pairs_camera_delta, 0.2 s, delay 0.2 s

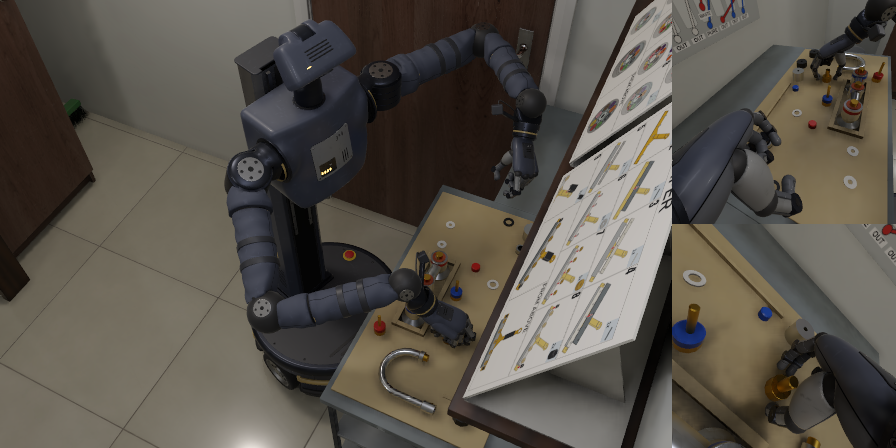R 267 261 1740, 7 63 77, 96 17 -23, 43, tips 15 18 124, 23 76 125, 6 76 125, -10 40 66, -22 39 59. L 410 -90 1865, -42 67 61, -26 -74 62, 25, tips 16 -19 106, 16 -75 108, 6 -43 74, -10 -40 66, -21 -39 59. Base. Camera 1556, -7 -63 -77

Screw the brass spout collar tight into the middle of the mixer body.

R: position x=+0 y=+0 z=+0 grip=-12 thumb thumb_x=+0 thumb_y=+6 thumb_z=+0 index index_x=+0 index_y=-7 index_z=+0 middle middle_x=+0 middle_y=-7 middle_z=+0 ring ring_x=+0 ring_y=-1 ring_z=-1 little little_x=+0 little_y=+0 little_z=+0 | L: position x=+0 y=+0 z=+0 grip=+1 thumb thumb_x=+0 thumb_y=+0 thumb_z=+0 index index_x=+0 index_y=+0 index_z=+0 middle middle_x=+0 middle_y=+0 middle_z=-1 ring ring_x=+0 ring_y=+0 ring_z=-1 little little_x=+0 little_y=+0 little_z=+0
